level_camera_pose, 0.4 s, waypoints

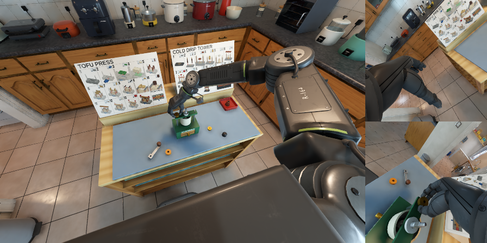R -30 498 403, 2 100 0, -96 2 -30, 18, tips 13 23 104, 20 54 105, 5 54 106, -8 34 53, -17 33 48. L -546 279 45, 0 100 0, 29 0 -96, 81, tips 13 10 103, 18 -89 104, 3 -89 105, -11 -90 102, -24 -88 86. Base. Head -17 54. Camera 1465, 0 81 58, 100 0 0
R492625351502600500404502470018t500500500i500500500m500500500r500500500l500500500 L363570261500600500529500404081t500500500i500500500m500500500r500500500l500500500 B500500500 E500500

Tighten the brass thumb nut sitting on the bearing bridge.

R493624351501600500403501526003t501513496i499493498m500490496r500500497l500500498
